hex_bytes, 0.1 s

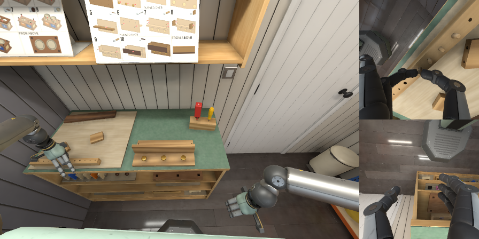R 289 741 114, 0 100 -1, -99 0 -16, 83, tips 0 -51 145, 23 50 147, 0 49 147, -23 50 147. L -648 719 343, 3 100 -3, -60 5 80, 4, tips 0 12 130, 23 -97 134, 0 -10 131, -23 -102 129. Base. Head 2 47. Camera 1641, 0 73 68, 100 0 0

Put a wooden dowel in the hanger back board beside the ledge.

8008008008008008005708008008008008008008008008008008008007FE7FD789800800800FFF80080080080083381A80080F7F6800833826800800800800800
